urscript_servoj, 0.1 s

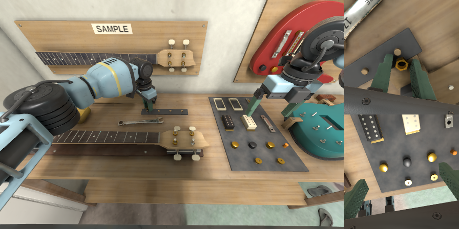R joints 131 58 -88 107 -80 100 50, 479 -309 1016, 0 0 -100, -1 -100 0, 110. L joints 115 11 -93 48 90 -85 -9, 661 126 868, 0 0 -100, 72 70 0, 28. Torso joints 391. Base. Camera 200 0 1295, 69 0 -72, 1 -100 0
servoj([2.2808, 1.0192, -1.5431, 1.8699, -1.3947, 1.7430, 0.8728]) # right
rq_move(1) # right
servoj([2.0046, 0.1904, -1.6254, 0.8329, 1.5720, -1.4879, -0.1547]) # left
rq_move(191) # left
set_torso([0.391])
set_base([0.000, 0.000, 0.0000])

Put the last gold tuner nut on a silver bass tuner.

servoj([2.2802, 1.0178, -1.5435, 1.8673, -1.3951, 1.7428, 0.8717]) # right
rq_move(2) # right
servoj([2.0004, 0.1859, -1.6263, 0.8233, 1.5701, -1.4854, -0.1595]) # left
